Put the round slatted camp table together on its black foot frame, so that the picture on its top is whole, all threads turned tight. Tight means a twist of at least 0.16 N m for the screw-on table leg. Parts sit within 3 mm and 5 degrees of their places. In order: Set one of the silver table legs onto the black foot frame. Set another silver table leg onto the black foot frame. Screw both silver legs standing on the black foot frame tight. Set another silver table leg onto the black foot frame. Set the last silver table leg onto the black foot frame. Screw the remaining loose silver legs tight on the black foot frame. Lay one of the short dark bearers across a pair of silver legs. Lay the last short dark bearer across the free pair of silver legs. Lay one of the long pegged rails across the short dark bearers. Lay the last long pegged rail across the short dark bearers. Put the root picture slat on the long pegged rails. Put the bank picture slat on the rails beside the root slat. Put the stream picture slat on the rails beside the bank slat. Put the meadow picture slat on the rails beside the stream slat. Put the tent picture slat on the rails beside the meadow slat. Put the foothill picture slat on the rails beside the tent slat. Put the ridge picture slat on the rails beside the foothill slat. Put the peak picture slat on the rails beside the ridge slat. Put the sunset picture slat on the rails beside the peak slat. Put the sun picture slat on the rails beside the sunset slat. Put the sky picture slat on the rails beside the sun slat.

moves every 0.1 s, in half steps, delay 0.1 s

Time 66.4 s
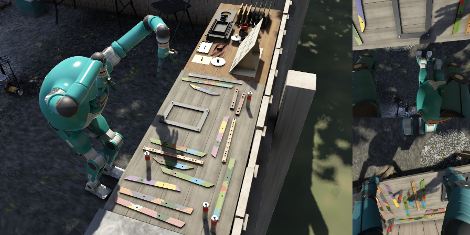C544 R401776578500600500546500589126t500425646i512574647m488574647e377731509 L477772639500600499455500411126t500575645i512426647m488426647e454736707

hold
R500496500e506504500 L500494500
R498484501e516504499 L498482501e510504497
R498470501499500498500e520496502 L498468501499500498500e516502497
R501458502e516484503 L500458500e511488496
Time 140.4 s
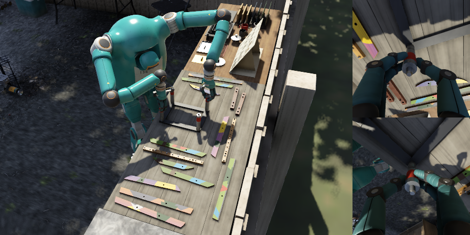C544 R468827613497600499532500405013t500484645i512513646m488515645e408775574 L541826635498600496431502573013t500515644i512485646m488485646e562721692

R500500500497608501500 L500498500497608498500
R500500500496600499500e498524513 L500498500497600498500e500500500
R499500502497562501500 L502500501498564499500
R499500502
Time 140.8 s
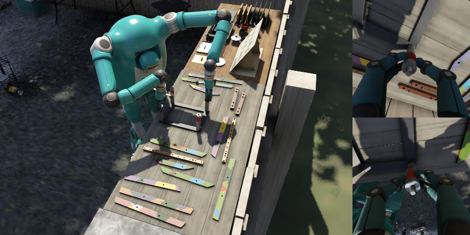C544 R469827613497600499453498411013t500484645i512513646m488515645e408779576 L541826635497600496505504600013t500515644i512485646m488485646e563722693

R499500502500504500500
hold
L500496500500500500500
hold
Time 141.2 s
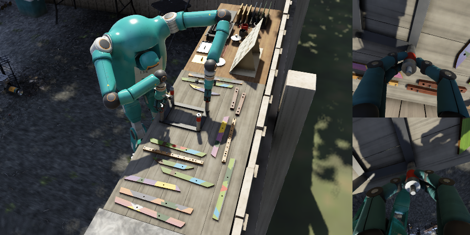C544 R469827613497600499445498417013t500484645i512513646m488515645e407779576 L541826635497600496515504599013t500515644i512485646m488484646e563722692

Rt500522489i500485493m500479490 L500498500t500478490i500518492m500521491
R499500502499498502500t500508497i500495498m500493497 L500498500500498500500t500492497i500506498m500507498
R499502502499496502500t500499500i500501500m500501500 Lt500501500i500499500m500499500
Rt500498500i500502500m500502500 L500498500500498500500t500502500i500498500m500498500
R499502502502496501500t500497500i500502500m500502500 L500500500500496500500t500503500i500497500m500497500
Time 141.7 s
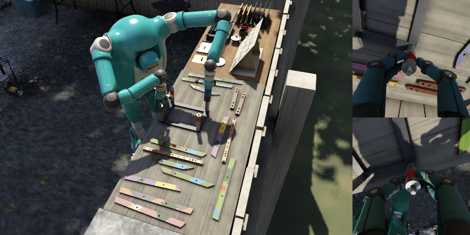C544 R469827613497600499446497416016t500483645i512515646m488517646e408779576 L541826635497600496514504599017t500517645i512483647m488483647e563722692

R499500502502494501500t500496500i500504500m500503500 L500500500500494500500t500503500i500497500m500497500
R500500500500490500500t500494500i500507500m500506500 L499500502500490500500t500506500i500494500m500494500
R500500500500476500500i500508500 L499500502500478500500m500496500
R500500500500458500500i500505500m500503500 L500500500502458501500i500497500
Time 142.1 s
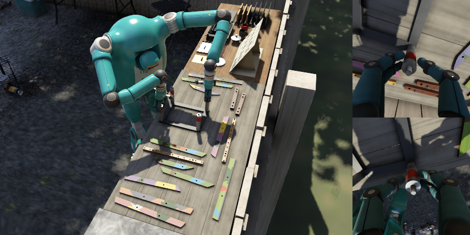C544 R469827613496600499452497412027t500477645i512521646m488522646e408779576 L541826635498600496507504600027t500522645i512479647m488478647e563722692

R500500500503432499500i500502500 L500500500502432504500t500501501
R501498498504410501500 L500500500502410504500e498496499
R500498500503400502500m500500501 L500500500503400502500
R500500500503400499500 L501498498503398502500
